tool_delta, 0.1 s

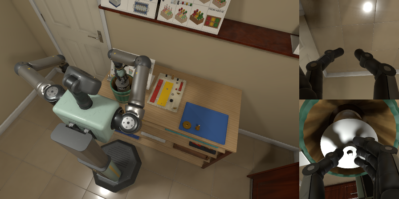R -202 1106 874, 3 100 -4, 87 -5 -49, 22, tips 0 -19 145, 23 16 146, 0 21 147, -23 16 146. L -680 1275 965, -1 100 1, -50 1 -87, 19, tips 0 19 145, 23 -102 129, 0 -17 147, -23 -103 129. Base. Camera 1327, 2 85 53, 100 -3 0

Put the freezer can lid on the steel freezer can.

R500500505500500500484t500509497i500498500m500492498r500497499 L500500500500500500501t500500500i500500501m500500500r500499499 B500500500
